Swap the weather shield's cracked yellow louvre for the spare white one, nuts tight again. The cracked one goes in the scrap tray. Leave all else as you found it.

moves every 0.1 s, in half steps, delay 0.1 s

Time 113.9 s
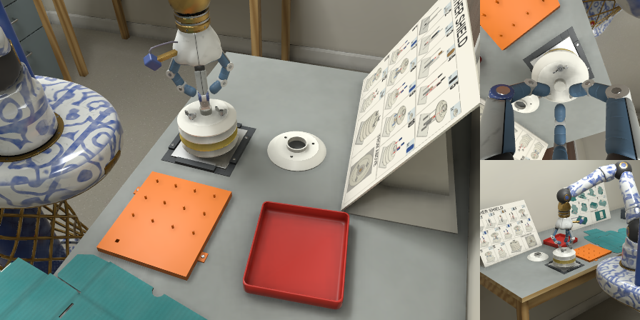C543 R478621429500600500486500599033t500473634i520512633m480512633e421531377

Ri502501501m498502501
hold
hold
R499504501
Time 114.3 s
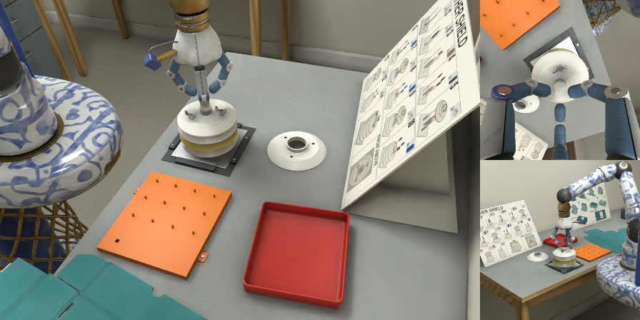C543 R478621429500600500486500599030t500476633i519511632m481512632e421531377

R499510501500502500500
R500518500
R500524500
R500528500
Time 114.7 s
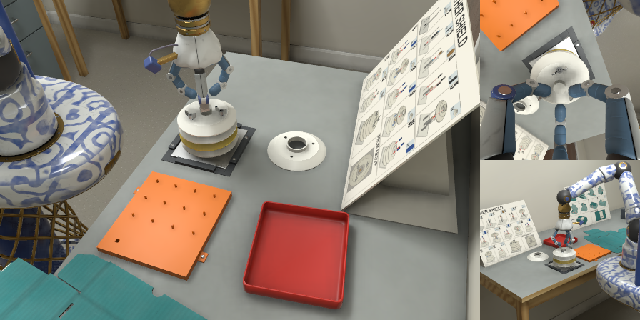C543 R478623429500600500487500599031t500476633i520511632m480512632e422532377

R500528500
R500522500
R499514499t500503499i498499500m502498500
Rt500505499i496498500m504497500
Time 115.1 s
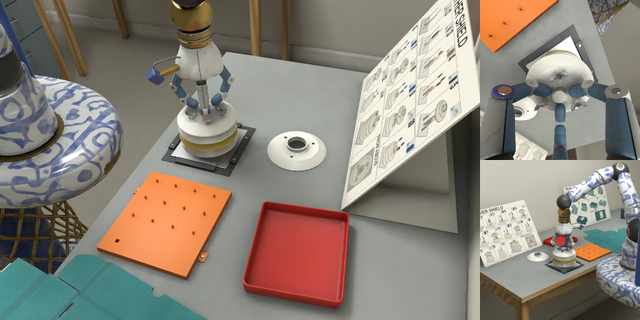C543 R478629429500600500487500599031t500476633i520511632m480512632e424533377

Rt500505500
Rt500504500i496498500m504498500
Rt500501500i496498500m504498500
Rt500499499i499499499m501499499
